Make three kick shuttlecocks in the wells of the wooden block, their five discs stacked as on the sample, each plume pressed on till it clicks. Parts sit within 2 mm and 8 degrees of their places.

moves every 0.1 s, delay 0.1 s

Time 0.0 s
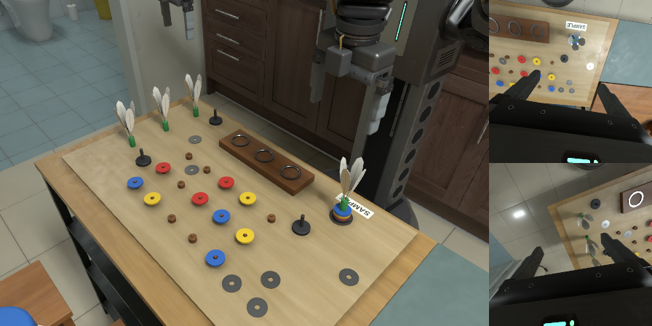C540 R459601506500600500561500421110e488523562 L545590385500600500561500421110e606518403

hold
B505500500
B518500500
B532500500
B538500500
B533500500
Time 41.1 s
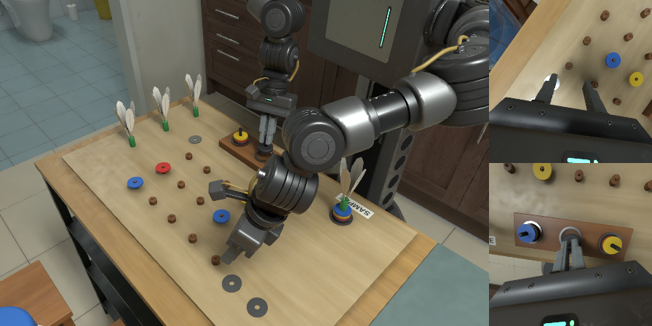C540 R517648441489597476408500540007e486552495 L497651358461591517538499592050e580571375

R499502498500498500500 L496513482
L498507492
L500503497
hold
hold
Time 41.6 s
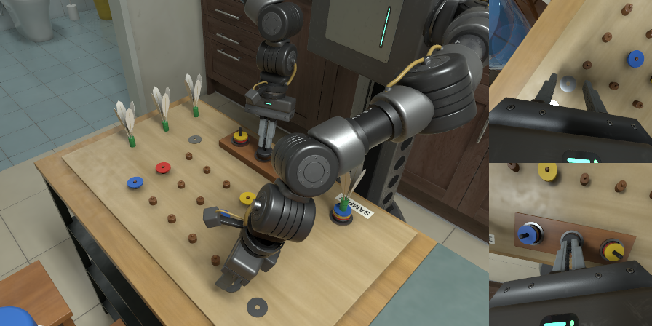C540 R517648440490597476408500538007e486553495 L496654353461591516538500592050e576575378

hold
L499503501
R500501501 L498507500
R500503501 L499512500
R500504500 L500513500
R500504500 L500512500
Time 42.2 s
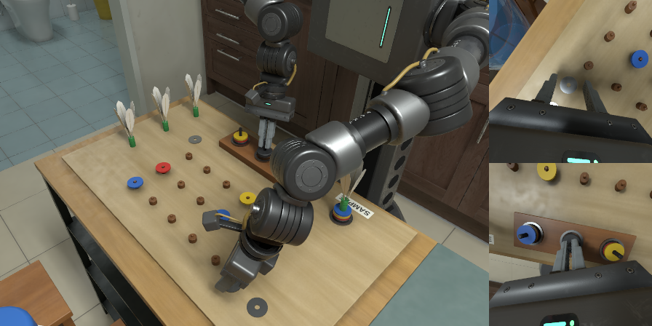C540 R517649441490597476408500538007e485553495 L496657353461591516538500592050e575577378

R500504500 L500509500
R500503500 L500505500
R500502500500500500521 L500503500500500500483
hold
hold
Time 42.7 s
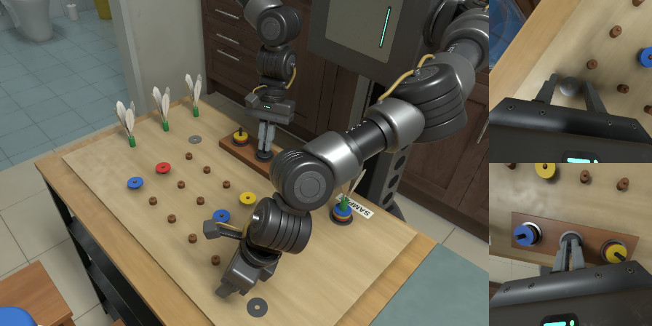C540 R517651440490597476408500538007e485555494 L496661353461591516538500592047e574580378

L500501501
hold
hold
R500498500 L500499501
R500489500 L501491502
R496479500 L501483507
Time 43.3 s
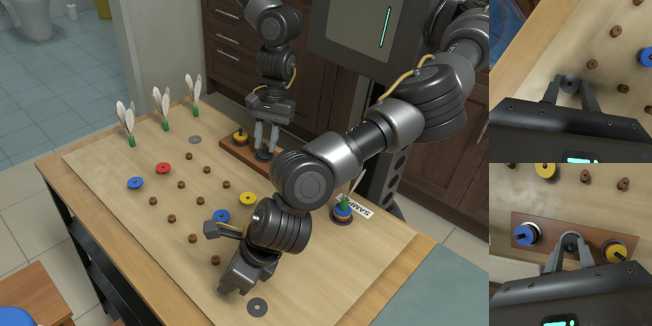C540 R517651440490597476408500538028e485554494 L496661353461591516538500592036e574580378

R480473497499498500500 L501480527
R462475495498497501522 L501483548
R445489492496495501500 L501487560
R437505491496494501500e475509528 L502490563
R434513490495493501500e477515525 L502491564
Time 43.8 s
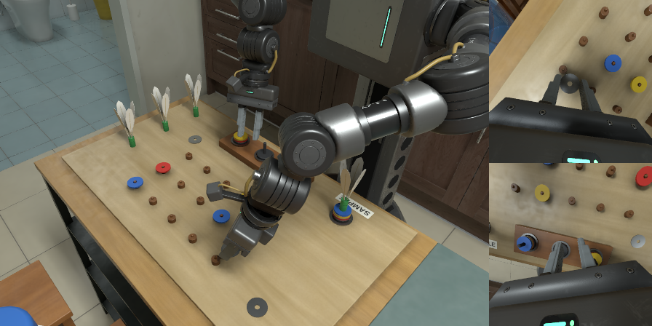C540 R499641438490596472406500533042e477551507 L497653373461591516538500592036e584571373

R435514490495493502500 L502491565e497490503
R435514490495493502500 L503491565
R436513491495493502500 L503491565
R442512491495493501500 L502492564
R451512492495493501500 L502492564
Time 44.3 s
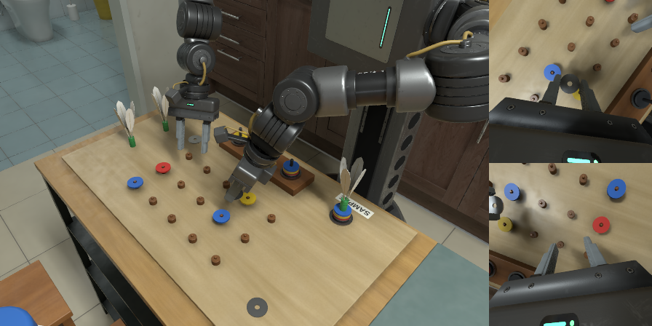C540 R469647433492593464403500522050e470558514 L498649403461591516538500593036e582568374

R466510494495494501500 L502492564
R479507497496496501500 L502491564
R491504498498498501500 L502491564
L503491563e469489530
L503493555e471489531
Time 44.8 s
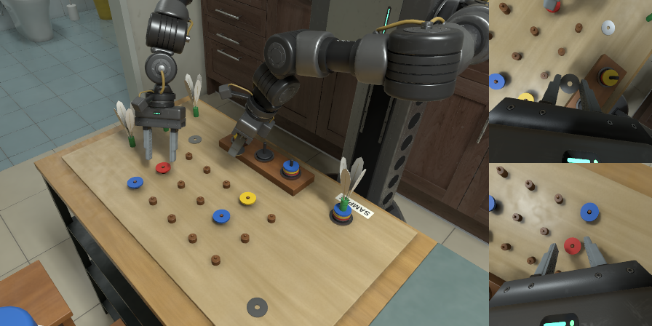C540 R452652430495591458401500513050e467565517 L498644437461590516538500592036e568565385

L502496546
L501501532
R500500500 L501504519
L500504509
hold
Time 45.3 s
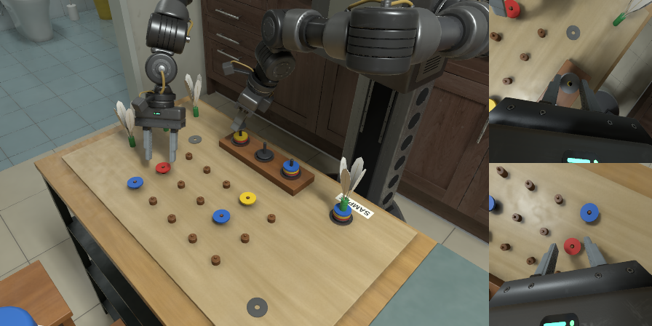C540 R453652430494591458401500513050e467565517 L499643458461591516538500592036e557562397

L500500500
hold
hold
R500502500 L502500499
R501504499 L504501498
R501506499 L503504499
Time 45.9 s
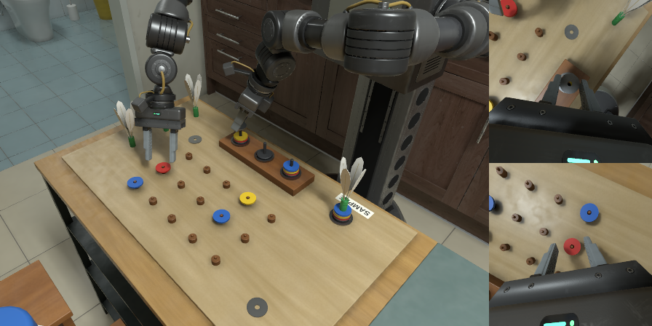C540 R453652430494590458401500513050e467565516 L500644458461590516538500592036e557563397

R501508500 L501507500
R500509500 L500511500
R500508500 L500513500
R500507500 L500512500
R500507500 L501509500
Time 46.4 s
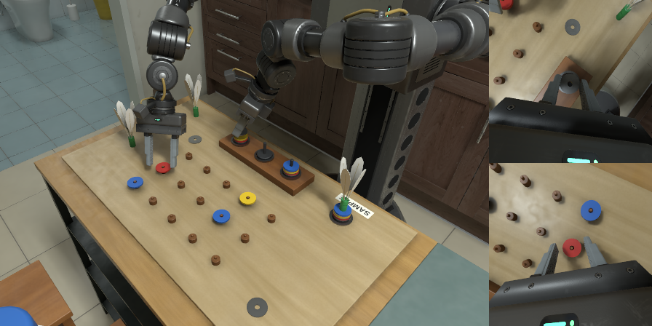C540 R453656430494590458401500513050e467568516 L500649458461591517538500592036e557566396

R500506500 L500505500
R500504500500500500483 L500503500500500500514
hold
hold
hold
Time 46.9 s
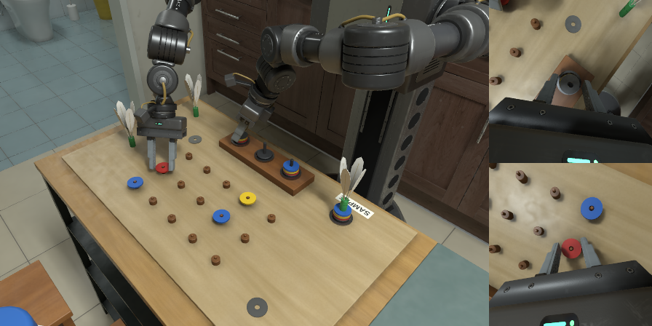C540 R453658430494591458401500513037e467570515 L500651458461591517538500592050e557568396

R501498500 L500498500
R501492500 L500490499
R504485501500500500496 L501481495
R519481503 L502479477500498500500
R536482505 L503483457500496500500
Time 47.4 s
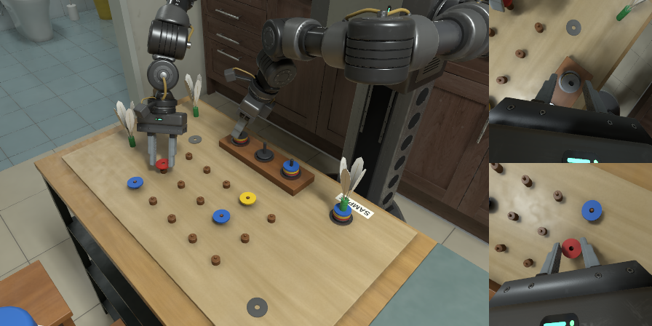C540 R456653431494590458401500513037e467566517 L500645454461591516537500593050e559564394

R548485506e502481504 L504493442500495500500
R553489507 L505502437500493500500
R555491507 L505507435500492500500e534504471
R555491507 L504506436500492500500
R556491508 L504506435500492500500
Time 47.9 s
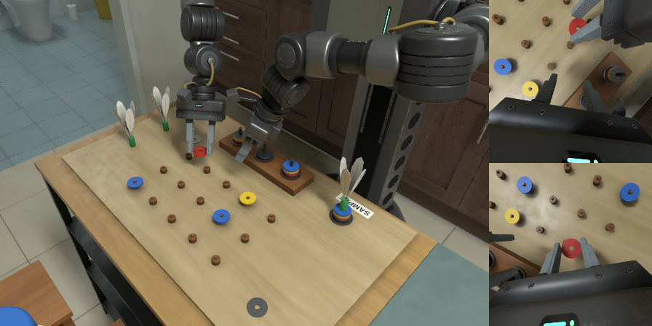C540 R480648434494590458401500513037e468559517 L502645425459591512527500596050e574564381

R555490508 L504507436500492500500
R553491507 L504506436499492500500
R552492507e518484479 L504506435499492500500
R544494506 L504506436500492500500
R536497505 L504506436500492500500
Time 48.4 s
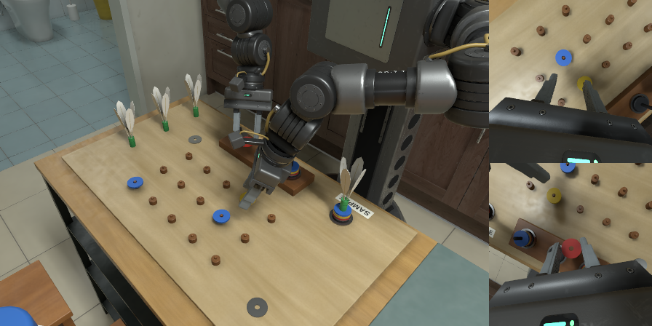C540 R507643438494590458401500513037e474552509 L504648392458591506513500599050e589568371

R524501503 L504507436499492500500
R514504502 L504507436499492500500e509502496
R506503501 L504506436500491500500
L503505438500491501500
L503505446499492501500
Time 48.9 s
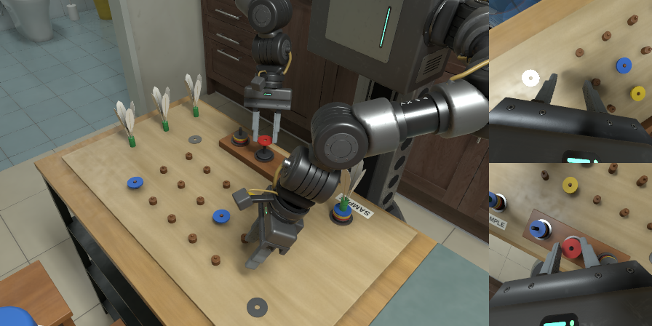C540 R517644439494591458401500513037e480551503 L507652358458591500498499600050e595570368

L503506455499492500500
L502505468499494500500
L501504480499495500500
L501503490
L500501498500499500500
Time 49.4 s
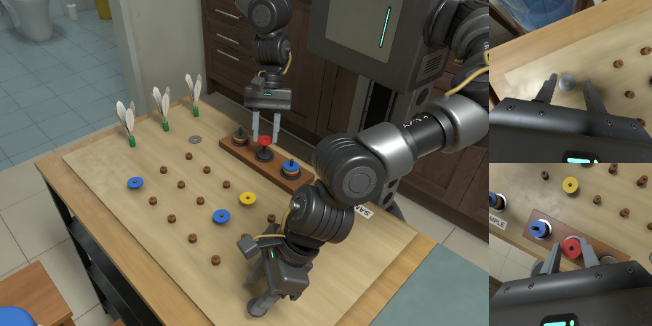C540 R517644439494591458401500513037e480551503 L508654340458591495487500599050e592574368

L500500501
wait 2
R500502501 L499502500
R500503501 L499504500
R500506501 L499507500
R500508500 L499509500
